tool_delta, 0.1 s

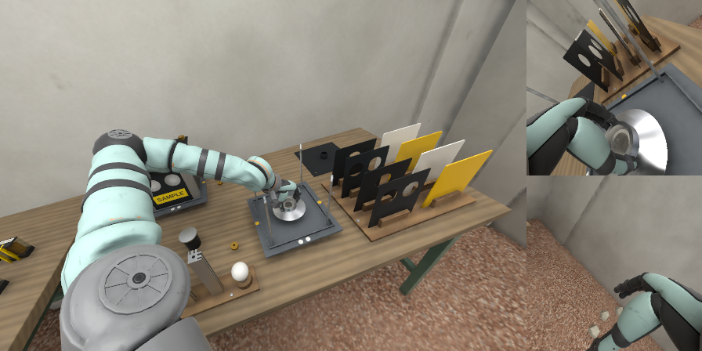R 541 191 -134, 0 100 0, 96 0 28, 81, tips 13 -10 103, 18 89 104, 3 90 105. L 21 469 428, 0 100 1, -80 0 -60, 44, tips 13 -9 104, 18 -66 105, 4 -66 105. Base. Head 45 30. Camera 1316, -9 62 78, 99 14 0

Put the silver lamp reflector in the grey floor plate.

R500500500 L500500515500500500485t500478496i499514497m501509498 B500500500 E500500
